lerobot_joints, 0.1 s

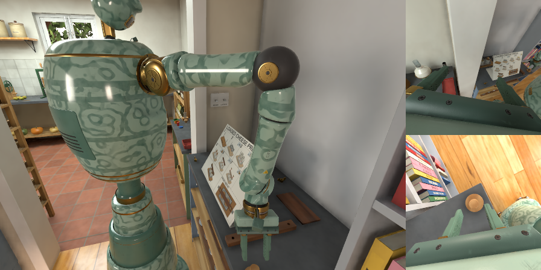R joints 10 99 -95 108 51 -30 20, -12 -576 83, -26 -17 -95, -57 82 1, 50. L joints 60 71 -26 101 -82 85 -67, 464 300 571, 40 -80 -45, -91 -40 -10, 110. Torso joints 467. Base. Camera -392 -657 593, 77 51 -38, 55 -83 -1
{"right_j1.pos": 9.8, "right_j2.pos": 99.3, "right_j3.pos": -95.1, "right_j4.pos": 107.9, "right_j5.pos": 50.8, "right_j6.pos": -29.7, "right_j7.pos": 20.0, "right_grip.pos": 45, "left_j1.pos": 59.6, "left_j2.pos": 70.8, "left_j3.pos": -26.2, "left_j4.pos": 100.6, "left_j5.pos": -81.7, "left_j6.pos": 85.1, "left_j7.pos": -66.6, "left_grip.pos": 100, "t1.pos": 467.4, "forward.pos": 0.0, "left.pos": 0.0, "turn_left.pos": 0.0}

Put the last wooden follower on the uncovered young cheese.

{"right_j1.pos": 9.6, "right_j2.pos": 98.4, "right_j3.pos": -95.3, "right_j4.pos": 107.3, "right_j5.pos": 50.8, "right_j6.pos": -30.0, "right_j7.pos": 21.2, "right_grip.pos": 45, "left_j1.pos": 59.5, "left_j2.pos": 70.8, "left_j3.pos": -26.2, "left_j4.pos": 100.6, "left_j5.pos": -81.7, "left_j6.pos": 85.0, "left_j7.pos": -66.6, "left_grip.pos": 100, "t1.pos": 467.4, "forward.pos": 0.0, "left.pos": 0.0, "turn_left.pos": 0.0}
